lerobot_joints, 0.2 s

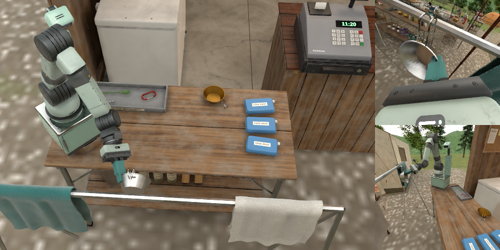R joints -2 16 5 131 -138 48 -50, 538 -85 404, 87 -40 -28, -26 -87 42, 2. Camera 1182 -357 1610, -44 40 -80, 66 75 0
{"j1.pos": -1.6, "j2.pos": 16.5, "j3.pos": 4.7, "j4.pos": 131.0, "j5.pos": -137.7, "j6.pos": 47.6, "j7.pos": -49.6, "grip.pos": 2}

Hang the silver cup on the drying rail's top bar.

{"j1.pos": -0.1, "j2.pos": 16.9, "j3.pos": 3.8, "j4.pos": 129.2, "j5.pos": -139.8, "j6.pos": 46.4, "j7.pos": -49.4, "grip.pos": 0}
